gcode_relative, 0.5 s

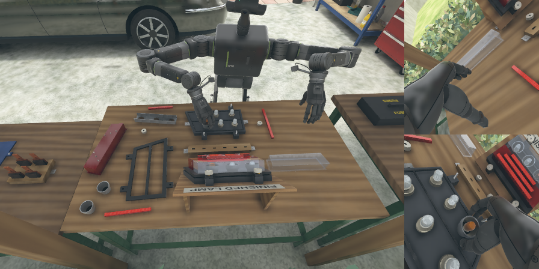R 491 -153 52, -1 2 -100, 79 61 1, 53, tips 15 13 124, 24 81 125, 7 81 125, -10 40 66, -22 39 59. L 463 300 136, 0 0 -100, -100 1 0, 96, tips 15 12 123, 21 -106 124, 4 -106 125, -13 -107 122, -28 -104 102. Base. Camera 1169 -103 783, -63 -7 -77, -10 100 -1

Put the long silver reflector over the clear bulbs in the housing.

T1 G91 G1 X-2.8 Y-26.5 Z25.8 A-0.3 B-0.3 C-5.2 S57.1
T1 M100 (thumb) -0.1 -1.9 0.0
T1 M100 (index) 0.0 1.3 0.0
T1 M100 (middle) 0.0 1.9 0.0
T2 G91 G1 X0.2 Y0.5 Z-0.2
